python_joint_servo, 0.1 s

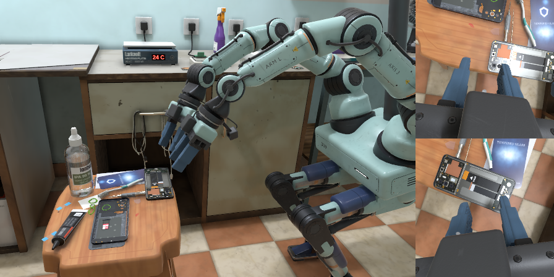R joints -14 45 3 66 -25 32 -7, 589 -28 590, 46 24 -85, 50 -87 2, 40. L joints -27 38 -22 77 -27 23 26, 586 119 613, 57 -1 -82, 0 -100 1, 40. Torso joints 23. Camera 693 821 984, -23 -89 -40, -97 23 4
right.servo_j([-0.240, 0.778, 0.058, 1.152, -0.441, 0.561, -0.128])
right.gripper.move(0.040)
left.servo_j([-0.467, 0.658, -0.389, 1.348, -0.463, 0.410, 0.448])
left.gripper.move(0.040)
torso.move(0.023)

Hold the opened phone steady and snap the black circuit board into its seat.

right.servo_j([-0.239, 0.773, 0.059, 1.155, -0.439, 0.566, -0.130])
left.servo_j([-0.468, 0.655, -0.389, 1.349, -0.463, 0.414, 0.447])
